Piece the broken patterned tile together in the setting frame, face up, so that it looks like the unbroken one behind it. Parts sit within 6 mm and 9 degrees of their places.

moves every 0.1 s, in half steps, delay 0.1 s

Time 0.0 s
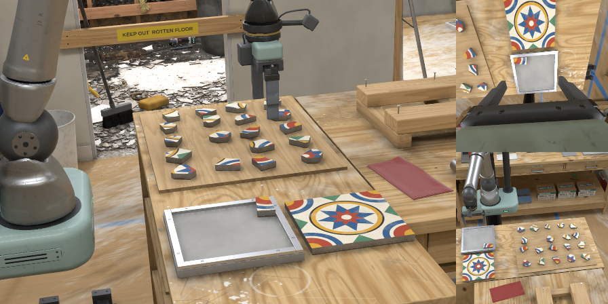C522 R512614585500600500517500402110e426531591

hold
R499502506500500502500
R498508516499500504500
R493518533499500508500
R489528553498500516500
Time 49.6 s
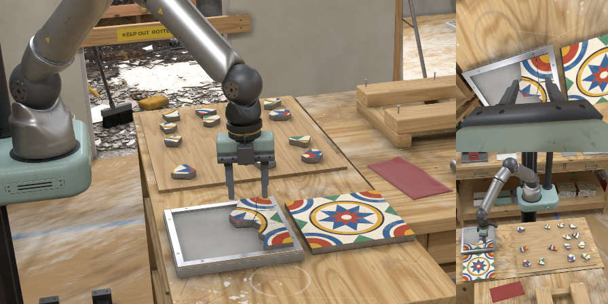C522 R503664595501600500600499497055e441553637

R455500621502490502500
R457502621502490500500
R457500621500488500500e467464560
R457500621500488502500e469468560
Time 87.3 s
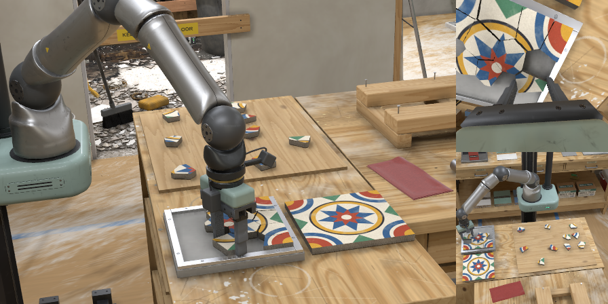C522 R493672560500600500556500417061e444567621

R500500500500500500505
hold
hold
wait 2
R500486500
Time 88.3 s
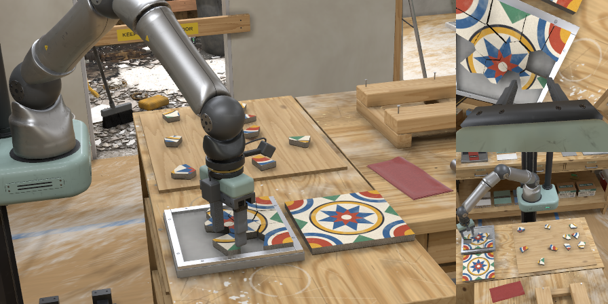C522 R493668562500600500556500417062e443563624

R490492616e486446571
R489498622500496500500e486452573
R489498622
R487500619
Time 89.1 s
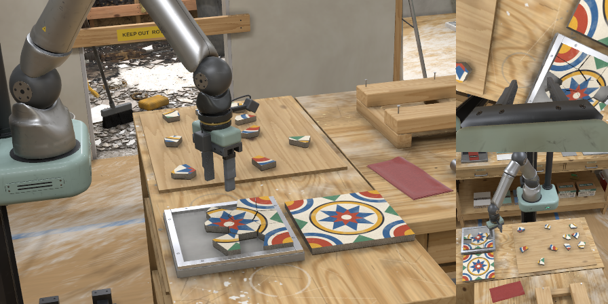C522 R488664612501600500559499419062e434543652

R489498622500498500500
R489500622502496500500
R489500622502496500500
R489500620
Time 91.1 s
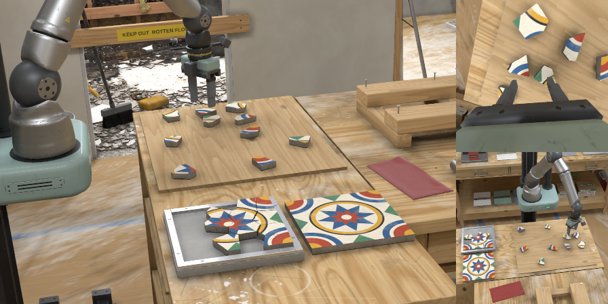C522 R476665748500600499567499426062e425544708

R499514524
R499508508
hold
R500500500
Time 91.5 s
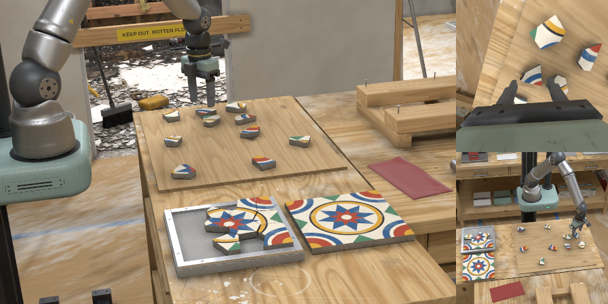C522 R476668755500600499567499426062e426547712

hold
hold
R502502502500498500500
R501506506500496500500
R501512506
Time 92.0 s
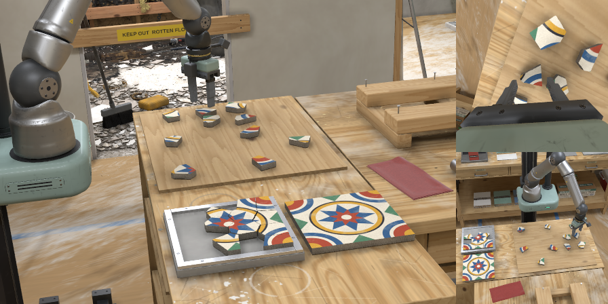C522 R476668755500600500568500426062e426547712

R501516506500498500500
R501518504
R502520502
R500514500
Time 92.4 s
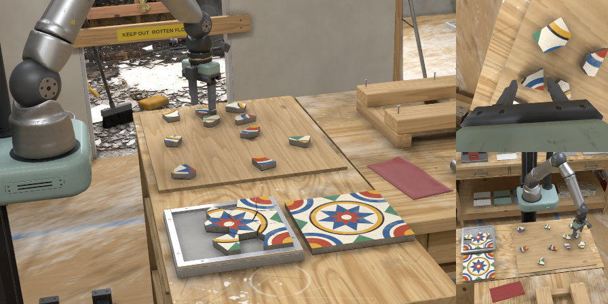C522 R476671757500600500569500428062e428549714

R500510500
hold
hold
R500500500500500500478
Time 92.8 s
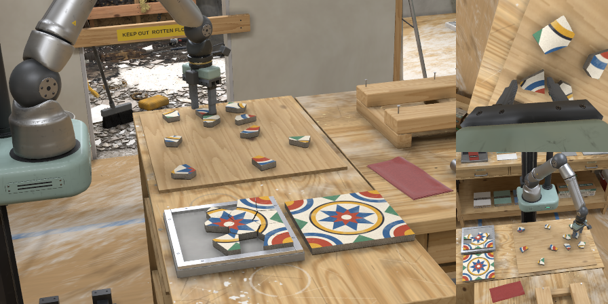C522 R476674757500600500569500428062e429550715

hold
hold
hold
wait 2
R500486498
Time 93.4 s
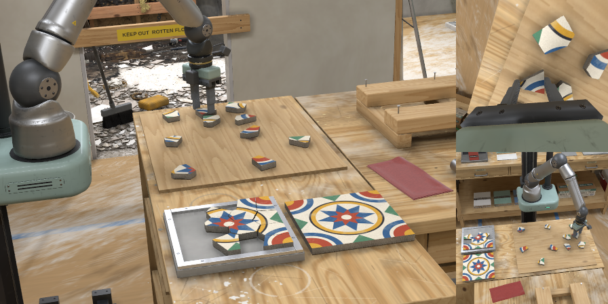C522 R476674757500600500569500428050e429550715

R499470492
R501462462
R504466428500502500500
R506476398500506500500
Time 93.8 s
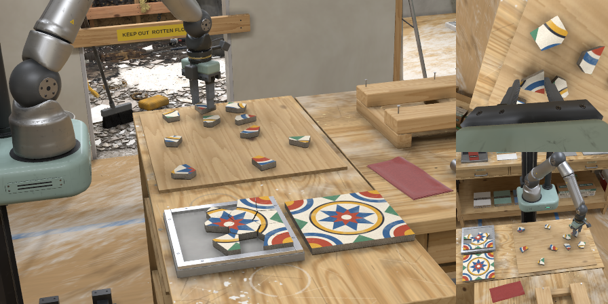C522 R476669755500600500569500428050e427547711

R504490381500510500500
R505496376500512500500
R505498376500512500500
R505498376500512500500
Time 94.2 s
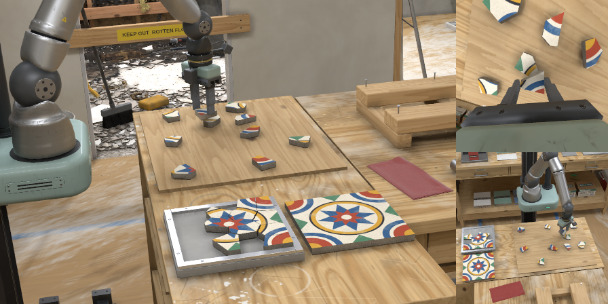C522 R477665728500600500564500423050e424540698

R505498376498512502500
R503498375498512502500
R503498377500510500500
R505498378500510500500
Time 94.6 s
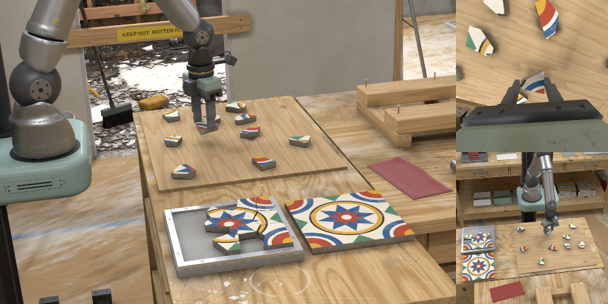C522 R478665704500600500558500418050e423536686

R507496376498512500500
R505498376498512500500
R505498378500512500500e507502465
R505498378500512500500
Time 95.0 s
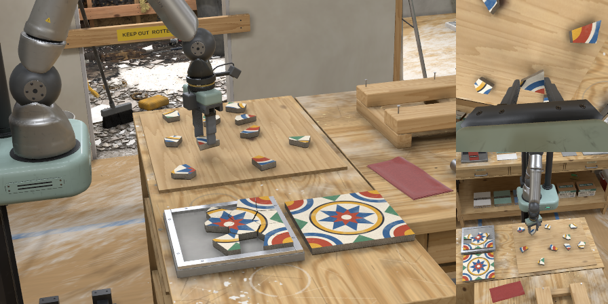C522 R479664677500600500551500414050e423535676

R505498376498512500500
R505498376498512500500
R505498378500510500500
R505496376500510500500
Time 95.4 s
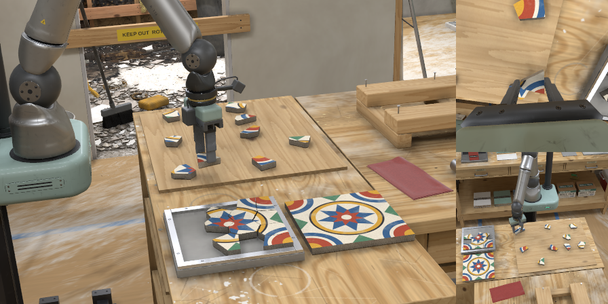C522 R481664646500600500541500409050e426536667

R505498376498512500500
R505498378498512500500
R505498378500512500500
R505498376500512500500
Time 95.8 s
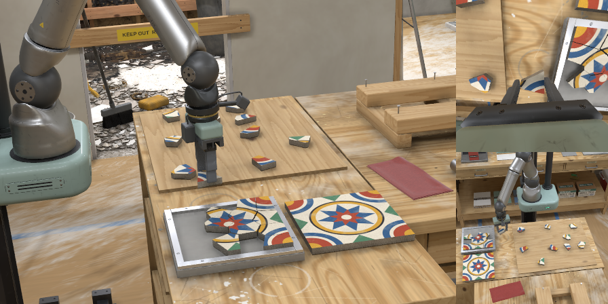C522 R482663618500600500534500406050e431540656

R505498376498512500500
R505498378498512500500
R505498378500510500500
R505498379500510500500
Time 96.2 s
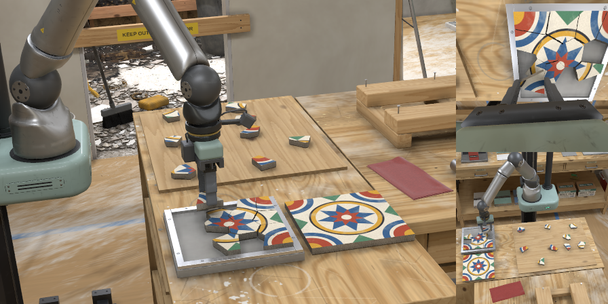C522 R483663591500600500525500403050e436547643

R504500383498510500500e522546443
R504502402498508500500e519544450
R505504422e512538455
R501506448500502498500e507528467
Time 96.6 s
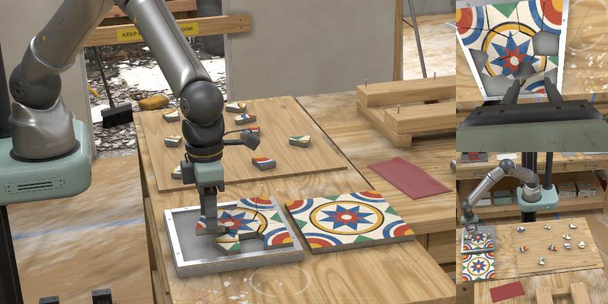C522 R484663566499600500518500402050e441557629

R500508470
R502506488
hold
hold
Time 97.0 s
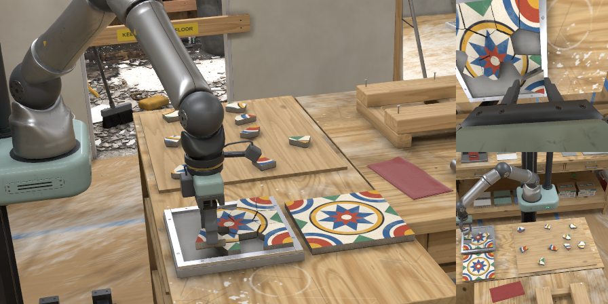C522 R484665557500600500517500401050e442562624

hold
hold
R500506500
R500512498
R500516498
